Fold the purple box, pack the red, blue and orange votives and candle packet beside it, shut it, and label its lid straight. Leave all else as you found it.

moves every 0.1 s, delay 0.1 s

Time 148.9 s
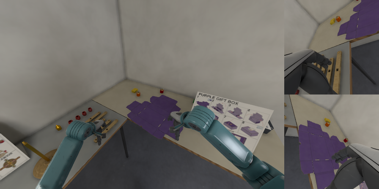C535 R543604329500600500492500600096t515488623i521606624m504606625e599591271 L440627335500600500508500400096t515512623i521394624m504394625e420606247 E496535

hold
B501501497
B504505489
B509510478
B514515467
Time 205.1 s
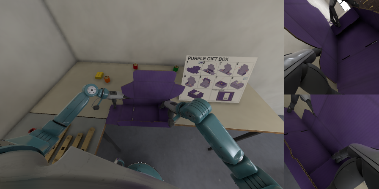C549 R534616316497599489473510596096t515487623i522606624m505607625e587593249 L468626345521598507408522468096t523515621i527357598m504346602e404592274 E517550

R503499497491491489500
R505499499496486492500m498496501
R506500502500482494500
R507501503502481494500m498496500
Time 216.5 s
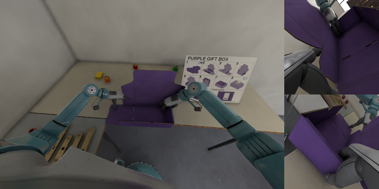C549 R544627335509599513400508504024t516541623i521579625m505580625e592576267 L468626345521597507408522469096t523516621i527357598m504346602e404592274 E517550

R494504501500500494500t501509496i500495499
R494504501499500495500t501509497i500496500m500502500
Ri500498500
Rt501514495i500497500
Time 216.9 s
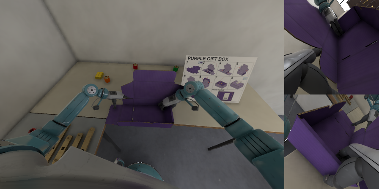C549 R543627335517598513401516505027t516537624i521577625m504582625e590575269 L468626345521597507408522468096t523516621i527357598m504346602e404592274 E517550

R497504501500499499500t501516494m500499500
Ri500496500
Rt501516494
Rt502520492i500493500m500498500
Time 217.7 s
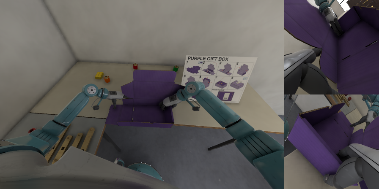C549 R544627335511598514401510505022t516540623i521577625m504578624e591576267 L468626345521597507408522469096t523516621i527357598m504346602e403592274 E517550

R499501501500499503500
R498501500t502524489m500498500
R498501500499500501500
R497501501500500502500
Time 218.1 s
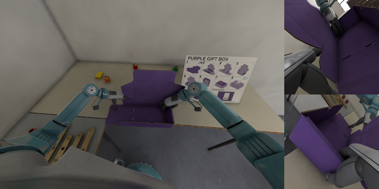C549 R545627335508599513400507505018t516544622i521577625m504577624e592576266 L468626345521597507408522469096t523516621i527357598m504346602e403592273 E517550

R497501501
R497501501500499501500m500498500
R496501501499499502500
Ri499486497
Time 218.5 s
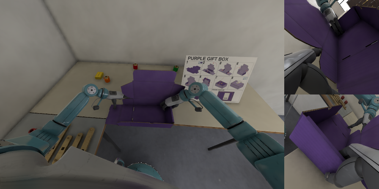C549 R545627335506599514400506504017t516544622i521576625m504577624e592577266 L468626345521597507408522469096t523516621i527357598m504346602e403592273 E517550

R496501500500500502500
hold
R495501501i500488498
hold
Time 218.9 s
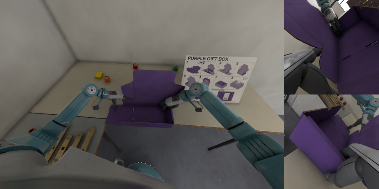C549 R545627335504599514400504505016t515545622i521575625m504576624e592577266 L468626345521597507408522469096t523516621i527357598m504346602e403592274 E517550

hold
R495501501500499501500t504522489i499487497m500498499 L500511499501501497500i499499499
Rt504523488i499486497 L500511499501500497500i498499498
Rt504524488
R495501501500500501500 L499510499502499497500i499499498
R495500501500500502500 L499510500501498496500i502498498
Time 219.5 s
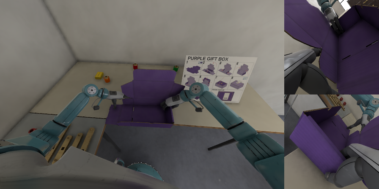C549 R545627335504599514400503504014t516545622i521574625m504575623e592577266 L468626345521598507408522467096t522516621i525357597m504346602e403592273 E517550

Ri500487497 L500510500501499496500i504499498
R496500501500499503500t503521489
R496500501500499504500
R496500501500500505500
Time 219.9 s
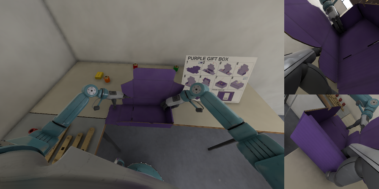C549 R545627335501599514400500504011t516548621i521573625m504575623e592577265 L468627345521598508409522465096t522517620i527356595m504346602e403593273 E517550

R495499501500500505500
R495499501500499505500
R496499501500499504500
hold
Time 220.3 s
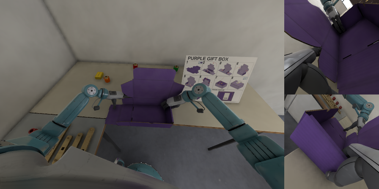C549 R545627335495599514400494504011t516548621i521572625m504574623e592578264 L468627345521598508409522465096t522518620i527356595m504346602e403593273 E517550

hold
R494500501500500499500
R494500501500500497500
R494499501500499496500
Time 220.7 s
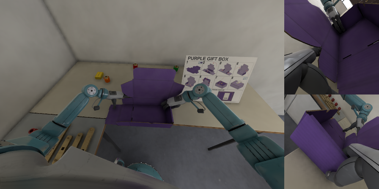C549 R545627335495599514400494505011t516548621i521572625m504574623e592578264 L468627345521598508409522465096t522518620i527356595m504346602e403593273 E517550

R494500501500499496500
hold
R495500501500500499500
hold
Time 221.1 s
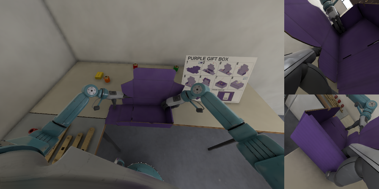C549 R545627335500599514400499504010t516548621i521572625m504574623e592578265 L468627345521598508409522465096t522518620i527356595m504346602e404593273 E517550

hold
R495500500500499502500t504523487i499486497m500499500
R496500500500499503500t504525485i499484496m500498500
R496500500500500504500t505529484i499481495m500495500
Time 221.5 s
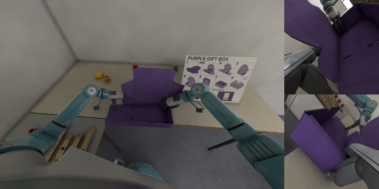C549 R545627335499599514400499504009t516548621i521571625m504574623e592578264 L468627345521598508409522465096t522518620i527356595m504346602e404593273 E517550

R495499501500500504500t504529484m500495499
R495499501500500504500m500495499
R495499501500500504500i499483495m500497499
R495499500500500504500
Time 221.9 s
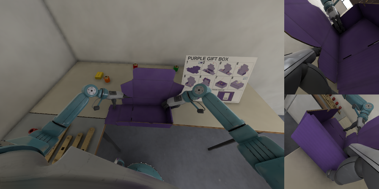C549 R545627335494599514400494505004t516551621i521569625m504571623e593579263 L468627345521597508409522465096t521519620i527356595m504346602e403592273 E517550

hold
R494499501500499500500
R493499501500499497500i500482494
R493499501500500496500
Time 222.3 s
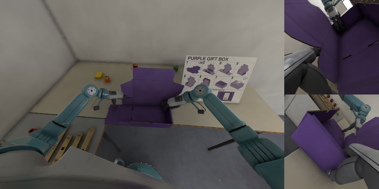C549 R545627335493599514400492505004t515551621i520569625m504571623e593579263 L468627345521597508409522465096t521519620i527356595m504346602e403592273 E517550

R493499501500500495500
R493499501500499495500
R493500501500499496500e500496505
hold
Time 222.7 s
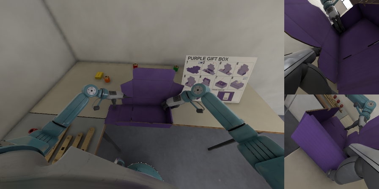C549 R545627335501599514400500505004t515551621i521569625m504570623e593577265 L468627345521597508409522465096t521519619i527356595m504346602e403593273 E517550

R494500501500500499500
hold
hold
L501503498
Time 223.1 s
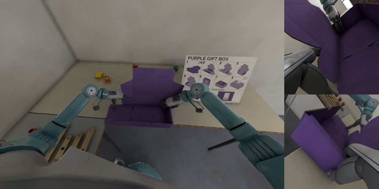C549 R545627335502599514400502506004t516550621i521569625m504570623e593577265 L468626345521597508409522465096t521519619i527356595m504346602e403592273 E517550

R495500501 L497498499
R500500500 L483496504497506495500i499501503
R508500498 L467496510493510494500t496494503i499504506
R514501498t504527485i500478493m500493498 L455496514491513494500t494498501i498504506
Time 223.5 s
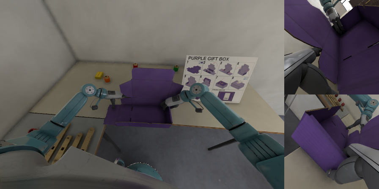C549 R545627334502599514400501505004t516553621i521571625m504572623e594577264 L463625345524597503408524469096t521513622i527356596m504346602e401589276 E517550

R514501499 L456497513490513495500i499502502
R509500499 L472498509494508497500i500499498
L490499503498503499500i501498497
R501501500
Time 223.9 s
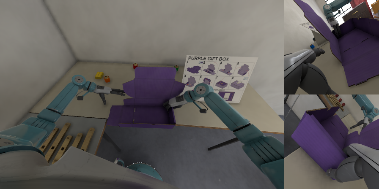C550 R549627334502599514400501505003t516553622i522571625m504572623e596576263 L449624349530595489406527479096t515512623i526359599m504346602e400585283 E517550

L500500500
Li500499499
hold
L501498498t500496502i498515514m500522517
L508482488500498501500t500494502i494549529m500556524
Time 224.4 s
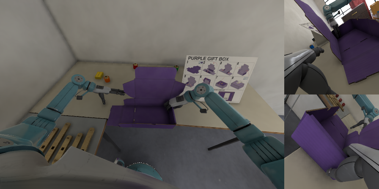C549 R549627334502599514400501505003t516553622i522571625m504572623e596576263 L449624349529595489406527480096t515512623i527357597m504346602e400584284 E517550

L516465477501496501500i495547526m500555520
L521457470502495502500t500495500m500537507e484498477
L524458470501495502500
L530466473501495502500
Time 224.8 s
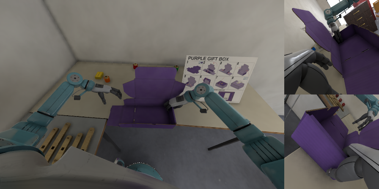C549 R549627334502599514400501505003t516553622i522571625m504572623e596576263 L455612341528596492406525476088t515506625i521403625m504402625e395584277 E517550

L538475477500494502500t500498500
L547486480500492502500t500498500
Rt504526485m500491497 L553493483499492503500t500500501i500501500m500501500
L556497484499492503500t500493501i500506501m500503500e530517515
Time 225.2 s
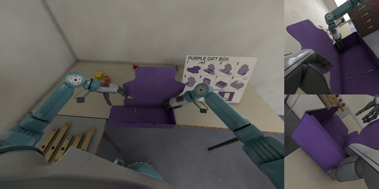C549 R549627334502599514400501505003t516553622i522571625m504572623e596576263 L470601331524597495408521467082t515502625i521406625m504405625e395584275 E517550

L556497484499491503500t500499500i500501500m500501500e539520516
L556497483500491503500t500491500i500505500m500502500e545520516
L555497484500491503500t500486500i499508500m500504500e549518515
L552499483500490502500t500502499i500497500m500498500
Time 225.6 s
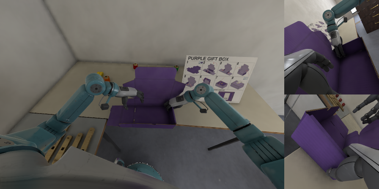C549 R549627334502599514400501505003t516553622i522571625m504572623e596576263 L496600324519598497412516454073t515497625i521410626m504407625e415594284 E517550

L549501482500489501500
L546504481501488500500
L544505481501488499500
L543506481501487498500e539509490
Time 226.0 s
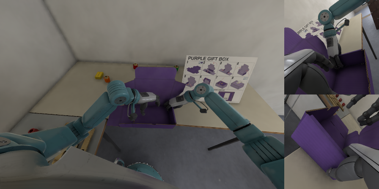C549 R549627334502599514400501505003t516553622i522571625m504572623e596576263 L516601316518598500421514441078t515500624i521406626m504406625e435600283 E517550

L542506481501487499500e532502500
L540509483502489499500e528498504
L535512487502491499500e526501497
L523517493e515503492
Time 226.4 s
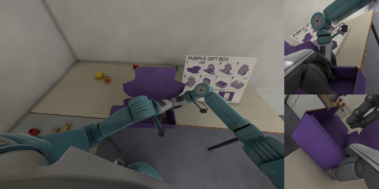C549 R549627334502599514400501505003t516553622i522571625m504572623e596576263 L534604309519598505432517428079t515500624i521406626m504405625e448600282 E517550

L512519500500498499500e502503493
L503518502
L499515502
L497512501
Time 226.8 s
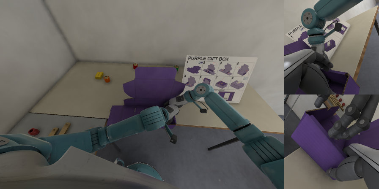C549 R549627334502599514400501505003t516553622i522571625m504572623e596576263 L538611308520598507435518426079t515500624i521406626m504405625e448601280 E517550

R500501500 L496513501499501501500
L496513501498504502500m499501501
L495512502498507503500
L495511503497508503500m498502502
